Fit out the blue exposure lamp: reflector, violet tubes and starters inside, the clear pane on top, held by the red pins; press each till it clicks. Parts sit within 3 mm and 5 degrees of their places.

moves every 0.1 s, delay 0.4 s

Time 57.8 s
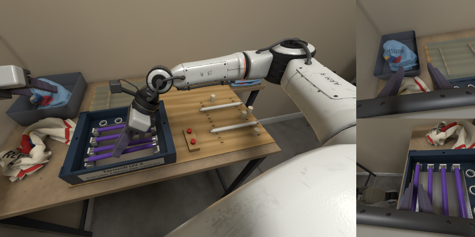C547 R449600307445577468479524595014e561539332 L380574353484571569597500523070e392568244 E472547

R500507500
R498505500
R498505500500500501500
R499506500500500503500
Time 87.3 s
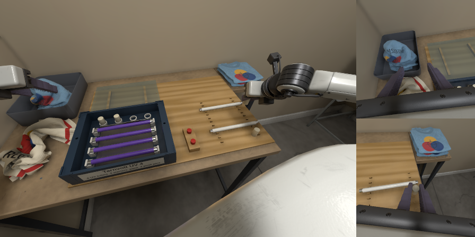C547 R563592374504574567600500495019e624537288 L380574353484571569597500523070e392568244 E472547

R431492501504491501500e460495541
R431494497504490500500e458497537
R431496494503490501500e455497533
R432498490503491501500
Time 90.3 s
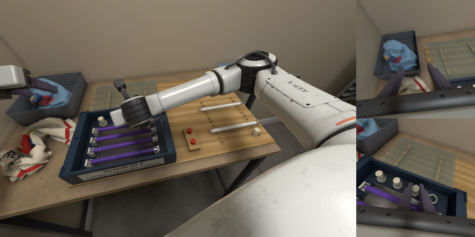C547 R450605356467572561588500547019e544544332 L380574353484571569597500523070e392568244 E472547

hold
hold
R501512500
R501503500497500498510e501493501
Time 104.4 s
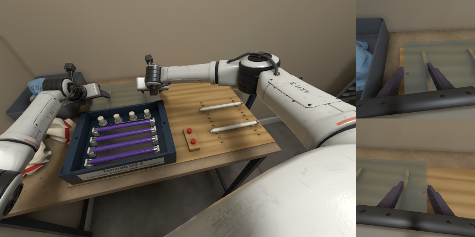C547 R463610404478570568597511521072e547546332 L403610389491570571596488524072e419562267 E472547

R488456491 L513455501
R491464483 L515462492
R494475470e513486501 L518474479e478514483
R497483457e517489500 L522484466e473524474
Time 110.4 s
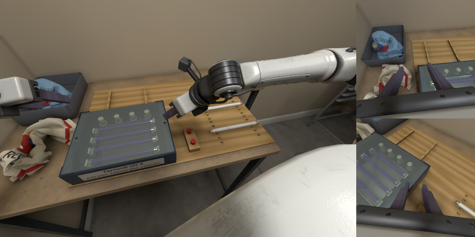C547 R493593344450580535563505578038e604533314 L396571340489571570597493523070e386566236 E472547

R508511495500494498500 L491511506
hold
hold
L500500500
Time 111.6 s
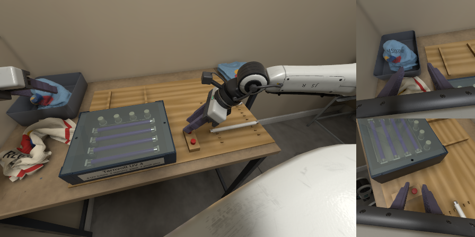C547 R506605337448584516529500596038e613537305 L380574353485571569598500522070e387563241 E472547

R500500500501500500462
hold
R500500500
hold
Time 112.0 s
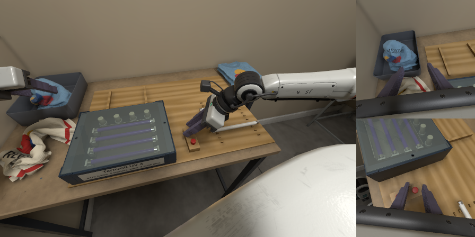C547 R506608337448584516529500596038e612537305 L380574353485571569598500522070e387563241 E472547

hold
hold
hold
hold
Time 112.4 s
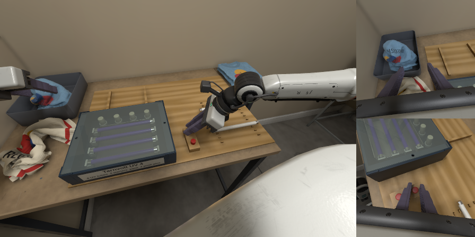C547 R506608337448584516529499596017e612537305 L380574353485571569598500522070e387563241 E472547

R500484500
R497468500
R485462497e490488511 Le500500500
R470464495
R454470493
R443478491
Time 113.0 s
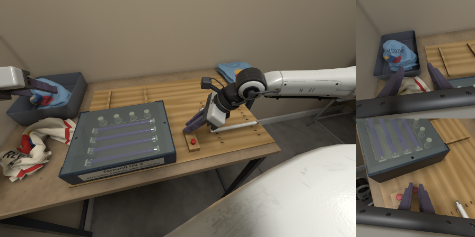C547 R505599337448584517530500596017e613536305 L380574353484571569598500522070e387563241 E472547

R438485490500500500500
R436489490e437485532
R436492489e434484524
R436494490e435488517
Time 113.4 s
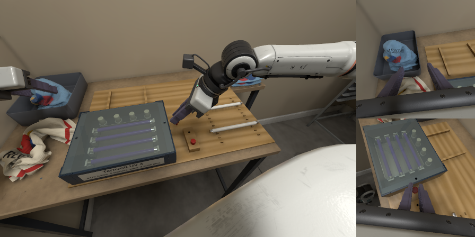C547 R488588334448584516529500596017e597529319 L380574353484571569597500522070e387563241 E472547

R436496490e435493511
R435497490e434495505
R435499490e435497499
R436501490
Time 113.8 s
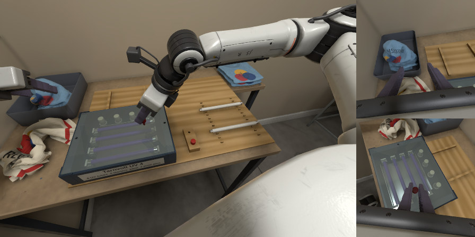C547 R456584329449585516529500596017e568522330 L380574353484571569597500522070e387563241 E472547

R437503490
R440506491
R453510493
R470513496
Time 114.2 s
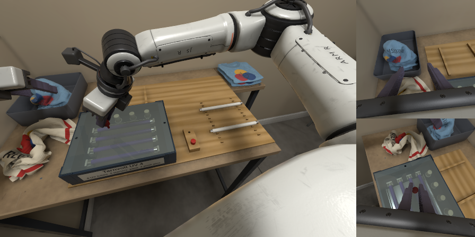C547 R428584324449585516529500596017e539521330 L380575353484571569597500522070e387563241 E472547

R486509500500499502500
hold
hold
hold
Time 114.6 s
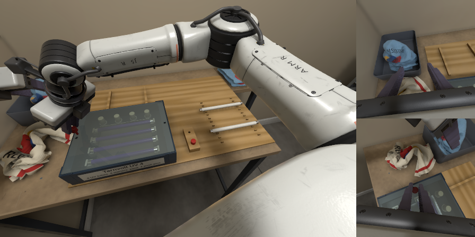C547 R410588321449584516529500596017e519525324 L380575353484571569597500522070e387563241 E472547

R500503500
R500507501501501500500
R500509501
R500508500
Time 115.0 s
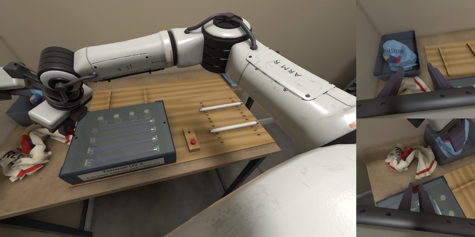C547 R410589322447584515529500596017e519526324 L380574353485571569598500522070e387563241 E472547

R500507500
R500506500
hold
hold
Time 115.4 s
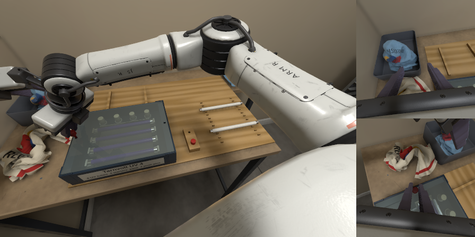C547 R410592322448584517529499596017e519527324 L380574353485571569598500522070e387563241 E472547

R500507500499500499500
R500511500
R501515500
R501517500
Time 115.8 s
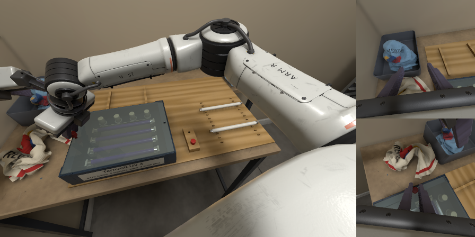C547 R410593322447583517529499596017e519528324 L380574353484571569598500522070e387563241 E472547

R501519500
R501522501
R501522501
hold
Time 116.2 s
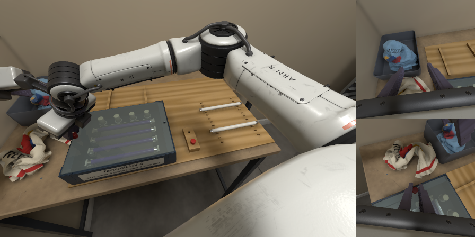C546 R409595322447583517529500596017e518530325 L380574353484570569598500522070e387563241 E472547

hold
R501509500
R501502500499500497511
R501500500
R501500500500500499500
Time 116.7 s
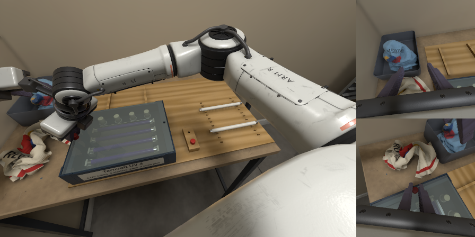C546 R409596322446582517529500596017e518531325 L380574353484570569598500522070e387563241 E472547

hold
R500500500
hold
hold
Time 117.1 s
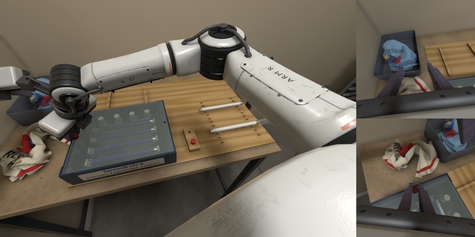C547 R410596322448584516529500596028e518530324 L380574353485571569597500522070e387563241 E472547

hold
R508492500500499500500e508491503
R518484500500498500500
R535484502500497501500
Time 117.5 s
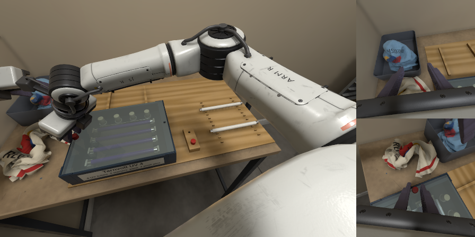C547 R410596322448584516529500596028e518530324 L380574353485571569598500522070e387563241 E472547

R550489502500495501504
R559492502500494501500
R561495501500494501506
R562498501500493500500
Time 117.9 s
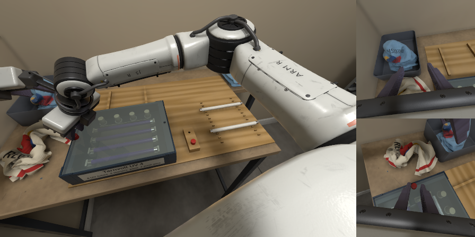C547 R418591322447583515527499596028e527526327 L380575353485571569598500522070e387563241 E472547

R562499501500493500503e567501498
R562500501499494500500e568503492
R562501501499494501500e569505484
R562503502500493501500
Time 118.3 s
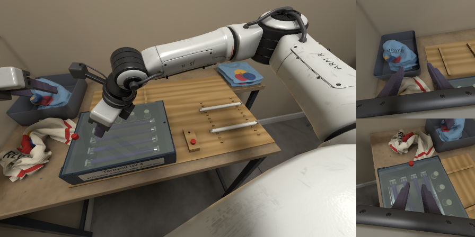C547 R444589323444582511518499598034e555526332 L380575353485571569598500522070e387563241 E472547

R562504502500493500500
R562505501500493500500
R562507501499493500500
R561511501499494500500
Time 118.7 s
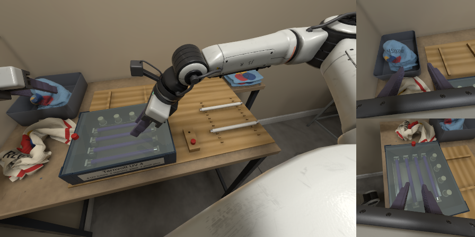C547 R471588323441581505509500600037e585527325 L380574353485571569598500522070e387563241 E472547

R556515501500494500500
R540521501500496500500
R523522501500498500500
R511515501
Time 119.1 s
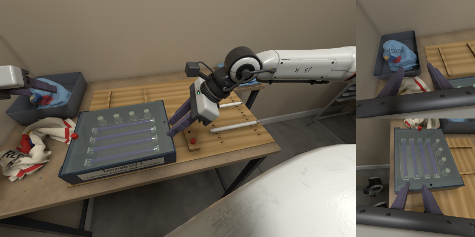C547 R500592324440580499498500600037e611534307 L380574353485571569598500522070e387563241 E472547

hold
hold
hold
hold
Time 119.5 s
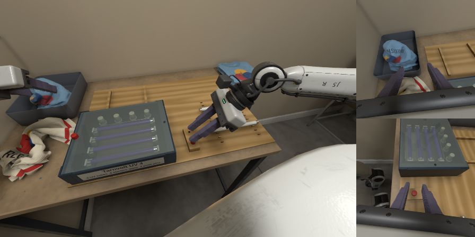C547 R510599324439580497495500600037e619537296 L380574353485571569598500522070e387563241 E472547

hold
R499509500499499500500
R498517500
R499520500
R500517500
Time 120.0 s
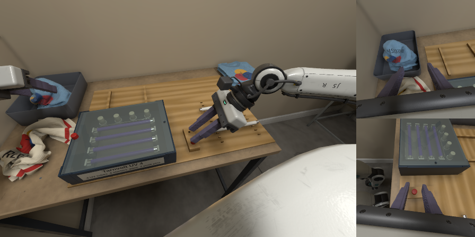C547 R510599324440580497495500600037e619537296 L380574353484571569597500522070e387563241 E472547

R500510500
hold
hold
R500500500500500499463
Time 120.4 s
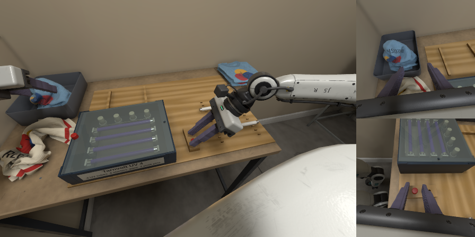C547 R509607324440580496494501600037e618537298 L380574353484571569598500522070e387563241 E472547

hold
hold
hold
hold
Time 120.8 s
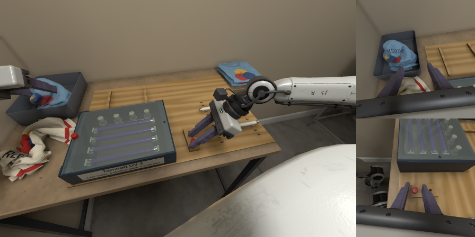C547 R509607324440580496494501600037e617538299 L380574353485571569598500522070e387563241 E472547

hold
hold
hold
hold
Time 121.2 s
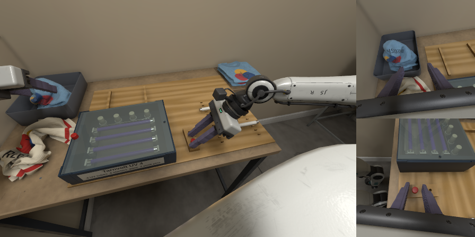C547 R509607324440580496494501600018e617538299 L380574353485571569598500522070e387563241 E472547

hold
R500485500
R498468501500501500500
R491457507500505500500
R482454514500511500500e491491512
R471462522500518500500e480486524
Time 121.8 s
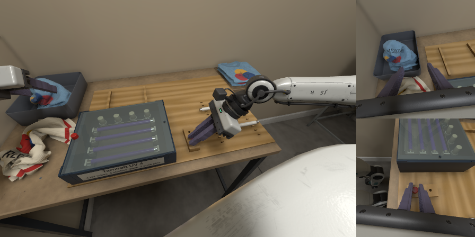C547 R509605324440580496494501600017e618537298 L380574353485571569598500522070e387563241 E472547

R462475526500525500500
R458488526500529500500
R460497521501529500500
R470507514501522501500
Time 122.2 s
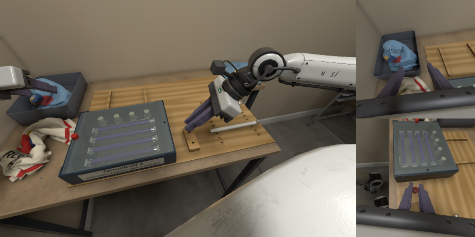C547 R502588330441580506510500599017e613534304 L380574353484570569597500522070e387563241 E472547

R481514507501514501500
R492512503500507501500
hold
hold
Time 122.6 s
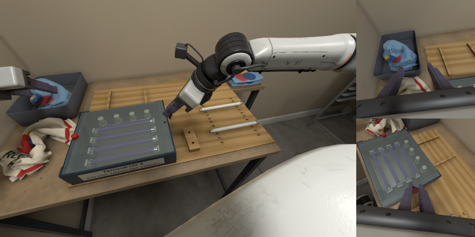C547 R486585339448581528547500588017e596528320 L380575353484571569597500522070e387563241 E472547

hold
R500504499
R499507498500501500500
R499508499
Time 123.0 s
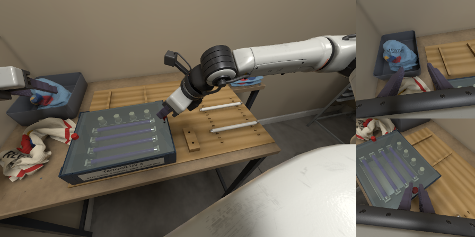C547 R483588340449580531553500585017e593529322 L380574353484571569598500522070e387563241 E472547

R500508500
R500507500
R500506500
R500504500
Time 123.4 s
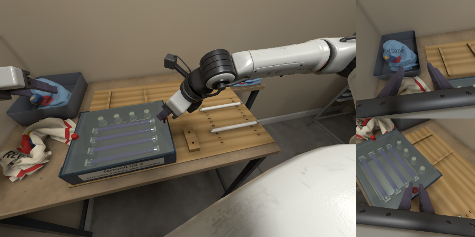C547 R483591339449580532553500585017e592530322 L380574353485571569598500522070e387563241 E472547

hold
hold
R501507500
R501511499
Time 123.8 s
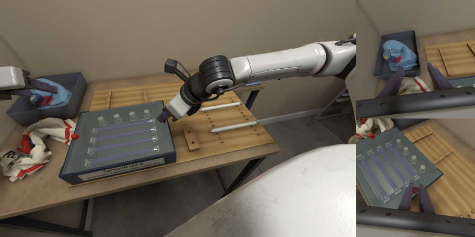C547 R483593339449580532553500585017e592531322 L380574353484571569598500522070e387563241 E472547

R500514499
R500515499
R501519499
R501522499
R501522499
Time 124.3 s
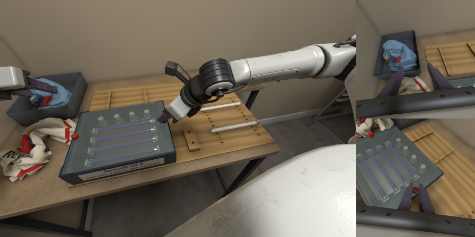C547 R483594339449580533553500585017e592532322 L380574353485571569598500522070e387563241 E472547

hold
hold
R501508499e496496502
R501502499498500498511
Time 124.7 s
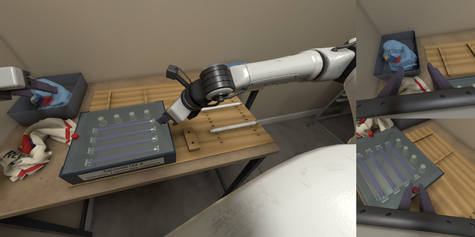C546 R483596340448579533553499585018e592534323 L380574353484570569598500522070e387563241 E472547

R500501499
hold
hold
hold
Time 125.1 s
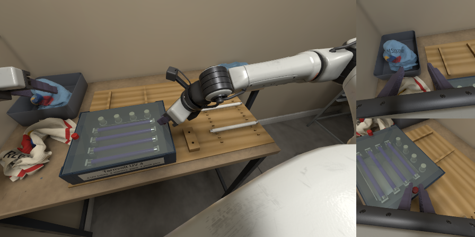C547 R483597339449579533553500585017e592533322 L380575353485571569598500522070e387563240 E472547

hold
R501482500
R503463503500502500513
R510449513501506502500
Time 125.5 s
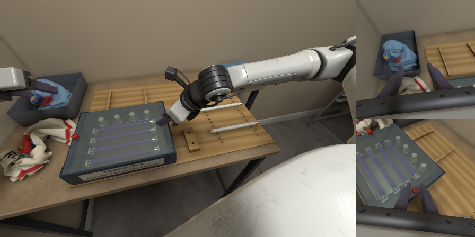C547 R483597339449580532553500585028e592533322 L380575353485571569598500522070e387563241 E472547

R520447524503511504532
R531459537505517506500
R536478543506521506500
R529498536505517505500e516505487
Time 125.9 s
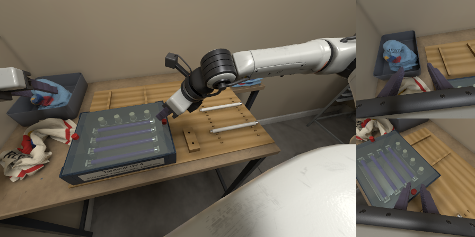C547 R485583342450579535557500582028e594529321 L380575353485571569598500522070e387563241 E472547

R519512522503511503500
R509511511
hold
hold
